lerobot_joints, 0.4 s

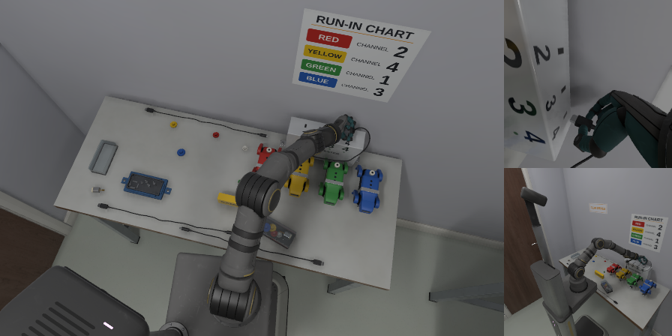R joints 8 51 -21 80 68 -18 -96, 615 -335 184, 2 -77 -63, 98 -13 18, 6, tips 16 25 91, 15 50 92, 6 38 53. Torso joints 591. Base. Camera 13 -56 1245, 38 4 -92, 10 -100 0
{"j1.pos": 7.9, "j2.pos": 50.6, "j3.pos": -21.4, "j4.pos": 79.9, "j5.pos": 68.4, "j6.pos": -18.2, "j7.pos": -95.6, "grip.pos": 7, "thumb_x.pos": 15.6, "thumb_y.pos": 25.1, "thumb_z.pos": 90.6, "index_x.pos": 15.1, "index_y.pos": 49.5, "index_z.pos": 91.8, "middle_x.pos": 5.6, "middle_y.pos": 37.9, "middle_z.pos": 52.6, "t1.pos": 590.8, "forward.pos": 0.0, "left.pos": 0.0, "turn_left.pos": 0.0}

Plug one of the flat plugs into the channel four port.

{"j1.pos": 8.0, "j2.pos": 51.9, "j3.pos": -21.2, "j4.pos": 78.8, "j5.pos": 68.5, "j6.pos": -18.4, "j7.pos": -95.3, "grip.pos": 0, "thumb_x.pos": 15.5, "thumb_y.pos": 31.3, "thumb_z.pos": 87.5, "index_x.pos": 16.0, "index_y.pos": 42.4, "index_z.pos": 87.9, "middle_x.pos": 5.6, "middle_y.pos": 38.0, "middle_z.pos": 52.5, "t1.pos": 590.8, "forward.pos": 0.1, "left.pos": -0.1, "turn_left.pos": 0.0}
